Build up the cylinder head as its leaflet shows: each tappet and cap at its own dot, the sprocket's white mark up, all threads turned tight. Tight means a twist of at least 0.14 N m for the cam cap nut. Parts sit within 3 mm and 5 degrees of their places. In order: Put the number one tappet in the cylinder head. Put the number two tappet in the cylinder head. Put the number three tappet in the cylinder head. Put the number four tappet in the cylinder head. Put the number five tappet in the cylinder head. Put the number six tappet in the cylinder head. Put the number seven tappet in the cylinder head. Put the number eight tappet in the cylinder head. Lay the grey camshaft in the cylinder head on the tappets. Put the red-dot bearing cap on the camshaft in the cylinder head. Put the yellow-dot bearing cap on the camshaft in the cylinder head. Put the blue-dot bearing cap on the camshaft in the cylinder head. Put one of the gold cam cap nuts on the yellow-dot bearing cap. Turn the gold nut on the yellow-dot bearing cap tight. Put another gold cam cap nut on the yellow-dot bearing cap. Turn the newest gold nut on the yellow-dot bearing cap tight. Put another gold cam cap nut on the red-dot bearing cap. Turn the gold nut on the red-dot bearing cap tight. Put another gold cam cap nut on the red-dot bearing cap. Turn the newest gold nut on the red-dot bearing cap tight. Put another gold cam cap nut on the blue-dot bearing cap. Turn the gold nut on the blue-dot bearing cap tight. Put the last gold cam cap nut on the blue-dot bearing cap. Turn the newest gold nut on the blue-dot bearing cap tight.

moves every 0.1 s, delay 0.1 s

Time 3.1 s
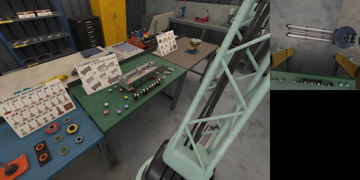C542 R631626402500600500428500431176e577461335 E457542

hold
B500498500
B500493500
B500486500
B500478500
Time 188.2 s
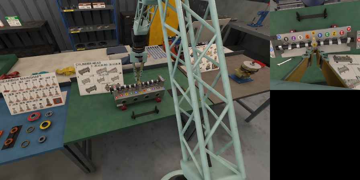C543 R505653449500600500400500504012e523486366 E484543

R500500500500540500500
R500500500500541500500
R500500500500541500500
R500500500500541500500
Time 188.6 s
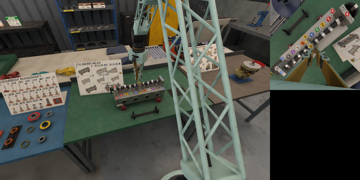C543 R505653449500600500426500568012e523486366 E484543

R500500500500540500500
R500500500500540500500
R500500500500541500500
R500500500500541500500
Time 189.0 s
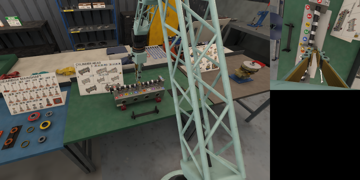C543 R505653449500600500479500598012e523486366 E484543

R500500500500541500500
R500500500500541500500
R500500500500541500500
R500500500500541500500
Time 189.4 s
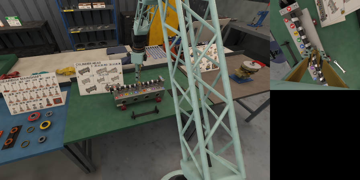C543 R505653449500600500532500595012e523486366 E484543

R500500500500541500500
R500500500500534500500
R500500500500518500500
hold
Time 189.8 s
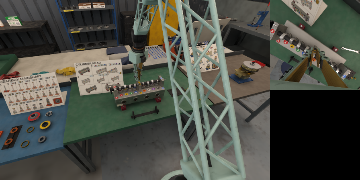C543 R505653449500600500577500564012e523486366 E484543

hold
R500500500500500500510
R500500500500500500507
hold
hold
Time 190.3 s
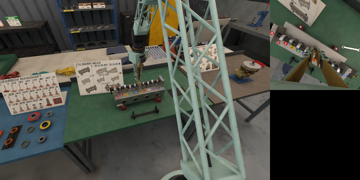C543 R505653449500600500577500564019e523486366 E484543

R500500500500499500500
R500500500500486500500
R500500500500470500500
R500500500500461500500
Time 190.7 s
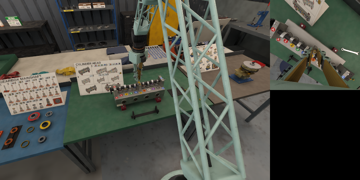C543 R505653449500600500561500579019e523486366 E484543

R500500500500458500500
R500500500500459500500
R500500500500459500500
R500500500500459500500
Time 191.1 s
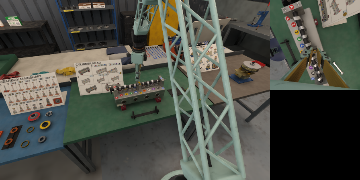C543 R505653449500600500504500600019e523486366 E484543

R500500500500458500500
R500500500500459500500
R500500500500459500500
R500500500500459500500
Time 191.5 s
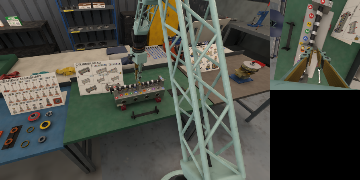C543 R505653449500600500444500583019e523486366 E484543

R500500500500459500500
R500500500500459500500
R500500500500459499500
R500500500500459499500
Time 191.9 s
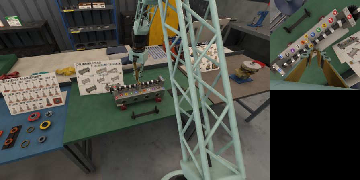C543 R505653449500600500406500534019e523486366 E484543

R500500500500459500500
R500500500500459500500
R500500500500459500500
R500500500500459500500
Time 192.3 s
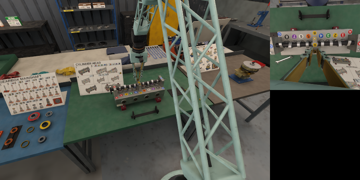C543 R505653449500600500402500481019e522486366 E484543

R500500500500459500500
R500500500500459500500
R500500500500459500500
R500500500500459500500
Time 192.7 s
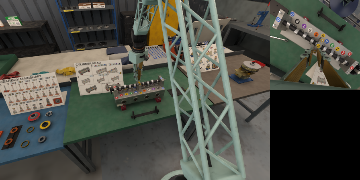C543 R505653449500600500431500427019e523486366 E484543

R500500500500459500500
R500500500500459500500
R500500500500459500500
R500500500500459500500
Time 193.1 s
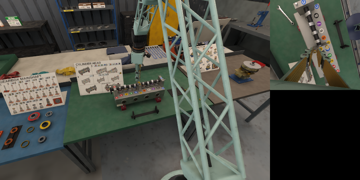C543 R505653449500600500494500400019e523486366 E484543

R500500500500459500500
R500500500500459500500
R500500500500459500500
R500500500500459500500
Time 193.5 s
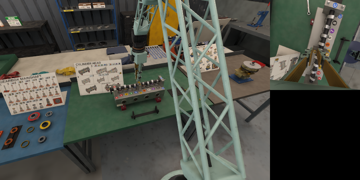C543 R505653449500600500547500412019e523486366 E484543

R500500500500459500500
R500500500500459500500
R500500500500464500481
R500500500500480500500
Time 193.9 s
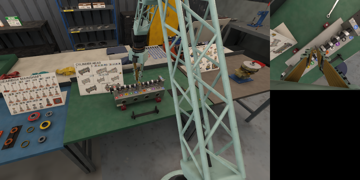C543 R505653449500600500592500461018e523486366 E484543

R500500500500494500500
hold
hold
hold
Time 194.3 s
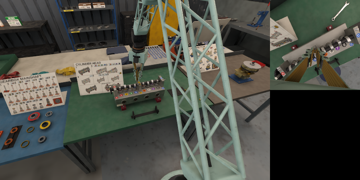C543 R505653449500600500594500466012e523486366 E484543

R500500500500506500500
R500500500500521500500
R500500500500535500500
R500500500500540500500
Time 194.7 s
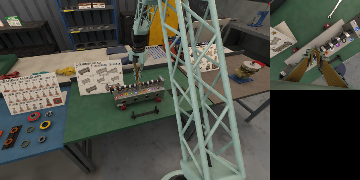C543 R505653449500600500580500440012e523486366 E484543

R500500500500541500500
R500500500500541500500
R500500500500541500500
R500500500500541500500
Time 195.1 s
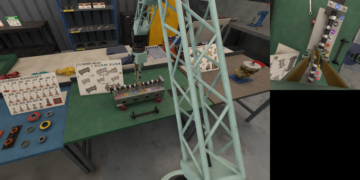C543 R505653449500600500530500405012e523486366 E484543

R500500500500541500500
R500500500500541500500
R500500500500541500500
R500500500500541500500
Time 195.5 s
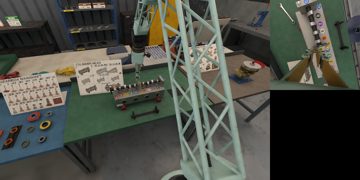C543 R505653449500600500469500405012e523486366 E484543

R500500500500541500500
R500500500500541500500
R500500500500541500500
R500500500500541500500
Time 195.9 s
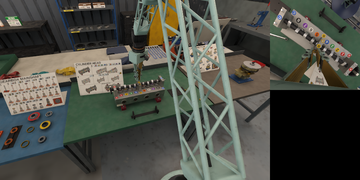C543 R505653449500600500424500435012e523486366 E484543

R500500500500541500500
R500500500500541500500
R500500500500541500500
R500500500500541500500
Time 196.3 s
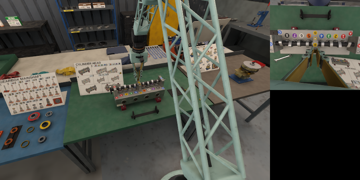C543 R505653449500600500400500499012e523486366 E484543

R500500500500541500500
R500500500500541500500
R500500500500541500500
R500500500500541500500
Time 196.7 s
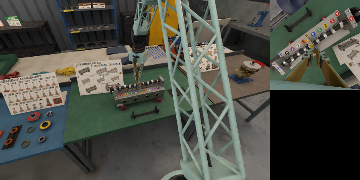C543 R505653449500600500418500558012e522486366 E484543

R500500500500541500500
R500500500500541500500
R500500500500541500500
R500500500500541500500
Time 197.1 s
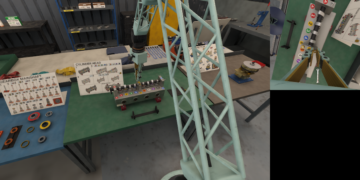C543 R505653449500600500467500594012e522486366 E484543

R500500500500541500500
R500500500500541500500
R500500500500541500500
R500500500500542500500
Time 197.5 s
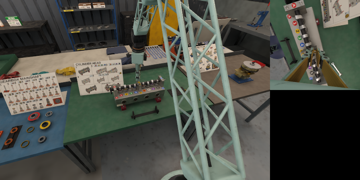C543 R505653449500600500521500598012e522487366 E484543

R500500500500541500500
R500500500500541500500
R500500500500531500500
hold
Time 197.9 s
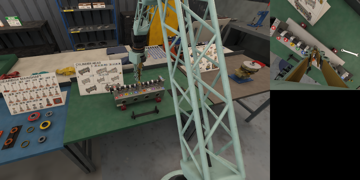C543 R505653449500600500573500568012e522487367 E484543

R500500500500503500500
hold
hold
R500500500500499500510
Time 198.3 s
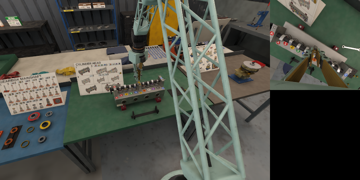C543 R505653449500600499577500563012e523487367 E484543

R500500500500499500507
hold
hold
hold
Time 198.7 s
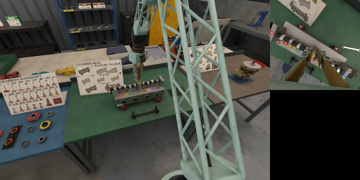C543 R505653449500600500577500564019e523487367 E484543

R500500500500490500500
R500500500500473500500
R500500500500461500500
R500500500500458500500
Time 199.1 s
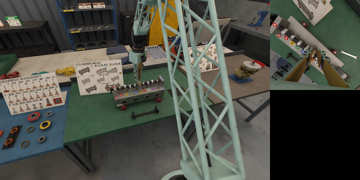C543 R505653449500600500558500582019e522487367 E484543

R500500500500459500500
R500500500500459501500
R500500500500459501500
R500500500500459500500
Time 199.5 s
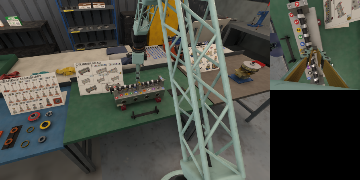C543 R505653449500600500499500600019e523487366 E484543

R500500500500459500500
R500500500500459500500
R500500500500459500500
R500500500500459500500
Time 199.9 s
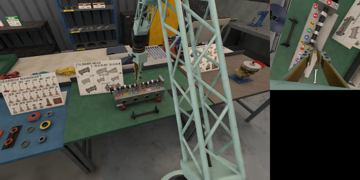C543 R505653449500600500434500575019e523486366 E484543

R500500500500459500500
R500500500500459500500
R500500500500459500500
R500500500500459500500
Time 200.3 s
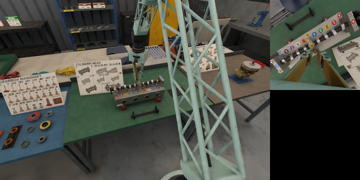C543 R505653449500600500405500531019e523486366 E484543

R500500500500459500500
R500500500500459500500
R500500500500459500500
R500500500500459500500
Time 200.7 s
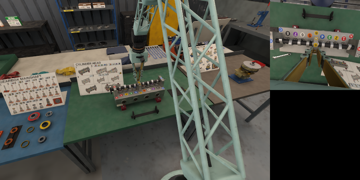C543 R505653449500600500408500462019e523486366 E484543

R500500500500459500500
R500500500500459500500
R500500500500459500500
R500500500500459500500
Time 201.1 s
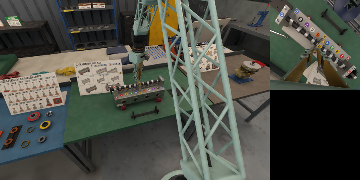C543 R505653449500600500447500415019e523486366 E484543

R500500500500459500500
R500500500500459500500
R500500500500459500500
R500500500500459500500
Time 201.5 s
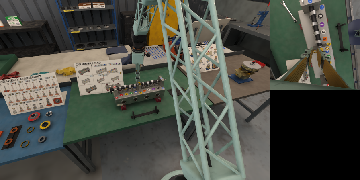C543 R505653449500600500507500400019e523486366 E484543

R500500500500459500500
R500500500500459500500
R500500500500459500500
R500500500500459500500
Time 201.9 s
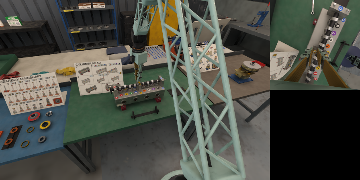C543 R505653449500600500564500423019e522486366 E484543

R500500500500459500500
R500500500500462500481
R500500500500476500500
hold
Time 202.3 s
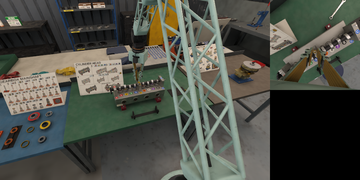C543 R505653449500600500593500463016e522486366 E484543

R500500500500499500500
hold
hold
R500500500500503500500
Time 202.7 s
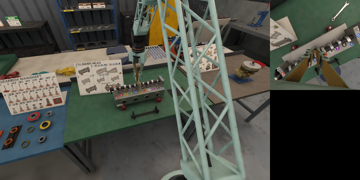C543 R505653449500600500594500466012e522486366 E484543

R500500500500518500500
R500500500500533500500
R500500500500540500500
R500500500500541500500
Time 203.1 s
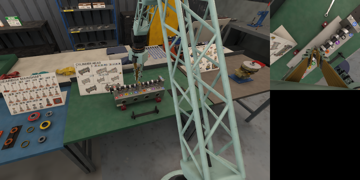C543 R505653449500600500578500437012e522486366 E484543

R500500500500541500500
R500500500500541500500
R500500500500541500500
R500500500500541500500
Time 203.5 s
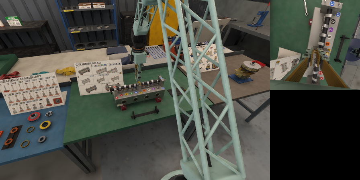C543 R505653449500600500526500403012e522486366 E484543

R500500500500541500500
R500500500500541500500
R500500500500541500500
R500500500500541500500
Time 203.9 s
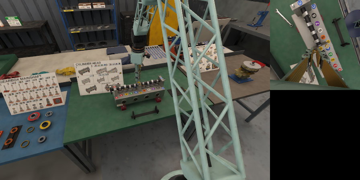C543 R505654449500600500465500407012e522486366 E484543

R500500500500541500500
R500500500500541501500
R500500500500541501500
R500500500500541500500
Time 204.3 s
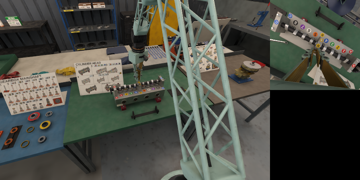C543 R505654449500600500413500452012e522487367 E484543

R500500500500541500500
R500500500500541500500
R500500500500541500500
R500500500500541500500
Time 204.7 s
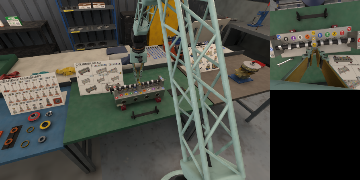C543 R505654449500600500401500511012e522487367 E484543

R500500500500541500500
R500500500500541500500
R500500500500541500500
R500500500500541500500
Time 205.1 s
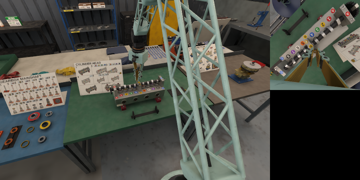C543 R505654449500600500421500561012e522487367 E484543

R500500500500541500500
R500500500500542500500
R500500500501541500500
R500500500500541500500
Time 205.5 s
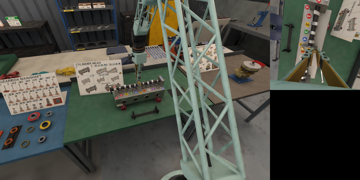C543 R505654449500600500472500596012e523487367 E484543

R500500500500541500500
R500500500500541500500
R500500500500541500500
R500500500500541500500
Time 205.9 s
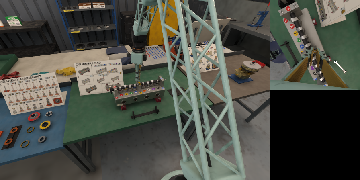C543 R505654449500600500533500594012e523487367 E484543

R500500500500541500500
R500500500500534500500
R500500500500517500500
hold
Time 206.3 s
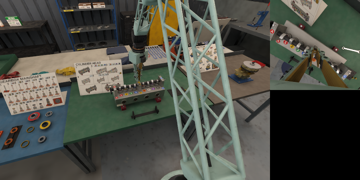C543 R505654449500600500577500564012e523487367 E484543

hold
R500500500500500500510
R500500500500500500507
hold
hold
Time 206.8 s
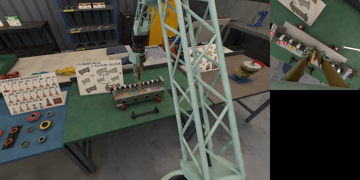C543 R505654449500600500577500564022e523487367 E484543

R500500500500498500500
R500500500500484500500
R500500500500468500500
R500500500500461500500
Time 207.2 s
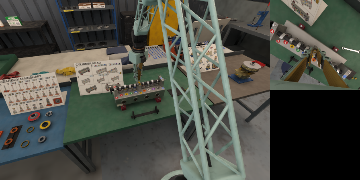C543 R505654449500600500566500576019e523487367 E484543

R500500500500459500500
R500500500500459500500
R500500500500459500500
R500500500500459500500
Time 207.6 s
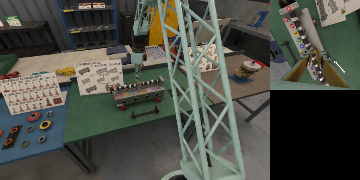C543 R505654449500600500510500600019e523487367 E484543

R500500500500459500500
R500500500500459500500
R500500500500458500500
R500500500500459500500
